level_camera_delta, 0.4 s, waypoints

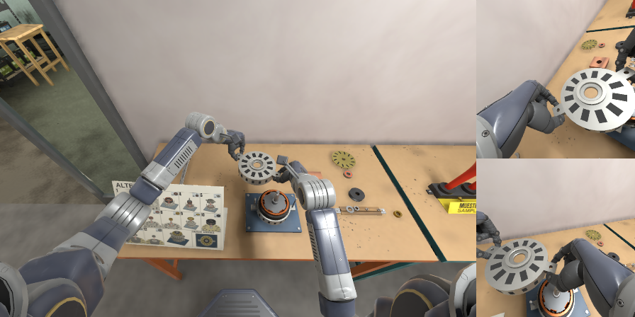R 145 558 382, -44 84 31, 58 0 81, 8, tips 19 31 124, 19 63 126, 6 45 63, -10 43 56, -22 42 51. L 3 559 483, 15 98 -11, -58 0 -81, 9, tips 16 -29 124, 16 -61 126, 7 -45 62, -10 -42 56, -22 -42 51. Base. Head 0 50. Camera 811, 0 77 64, 100 0 0

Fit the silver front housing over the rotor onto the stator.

R502498496500498500492t504524490i500475490m500500500r500499500l500500500 L503497496500499500491t509473490i504524490m500501501r500500500l501501502 B500500500
